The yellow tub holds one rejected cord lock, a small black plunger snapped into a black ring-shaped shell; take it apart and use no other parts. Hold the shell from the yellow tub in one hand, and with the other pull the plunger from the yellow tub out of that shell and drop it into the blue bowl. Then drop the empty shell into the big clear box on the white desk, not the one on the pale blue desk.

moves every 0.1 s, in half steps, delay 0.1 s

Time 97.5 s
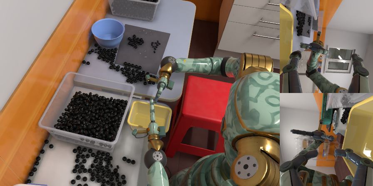C552 R518692392472504404486599508024t500482584i500517585e592698441 L513684377496492600492401492083t500549597i500452597e530689273

R503502486490490482500 L506492498502516506500
R499502478494494487500 L506492498502514506500
R497502473498496494500 L505494496502514504500
R497500473 L505494496502516504500
R496500476 L506494498502514504500
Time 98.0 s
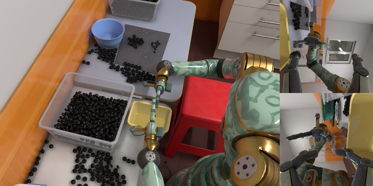C552 R518693388480500402499600500024t500482584i500517585e588700440 L515683377509491599496401491083t500549597i500451597e530690274

R497502477500500500500 L504494498502510504500
R498500481 L504494498502508504500
R500498489
hold
hold
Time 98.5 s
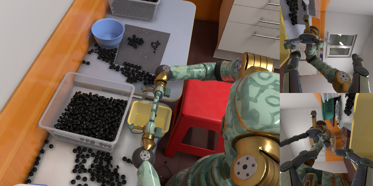C552 R517693382481500402499600500024t500482584i500517585e586701438 L515681376519490598498401490083t500549597i500451597e530691276

hold
Li500500499
hold
L503500501
hold
Li500499500
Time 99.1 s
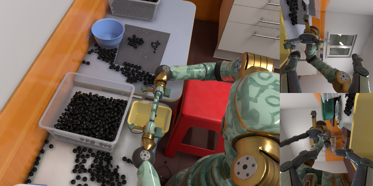C552 R517693382481500402499600500024t500482584i500517585e586701438 L515682377519490598498401490083t500549597i500451596e530691276

hold
hold
hold
hold
R501500491
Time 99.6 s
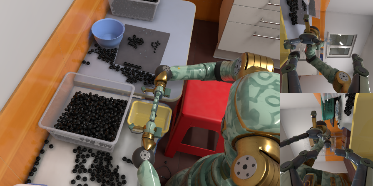C552 R517693382481500402499600500024t500482584i500517585e586701438 L516682377519490598498401490083t500549597i500450596e530691276

R498500481
R497500477 Li500501501
R497498477
R499500477
R499500477
